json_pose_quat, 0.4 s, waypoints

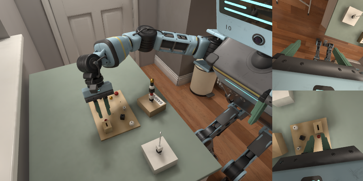R 677 -237 66, 3 42 -91, 100 -6 0, 24. L 420 206 278, 0 0 -100, 0 -100 0, 110. Base. Camera 778 251 617, -34 -66 -67, -88 48 -3
{"right": {"position": [0.677, -0.237, 0.066], "rotation": [0.149, -0.712, -0.668, -0.157], "gripper": 0.024}, "left": {"position": [0.420, 0.206, 0.278], "rotation": [0.001, 1.000, 0.001, -0.001], "gripper": 0.110}, "base": [0.000, 0.000, 0.000]}

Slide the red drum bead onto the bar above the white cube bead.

{"right": {"position": [0.679, -0.237, 0.025], "rotation": [0.147, -0.713, -0.668, -0.158]}}
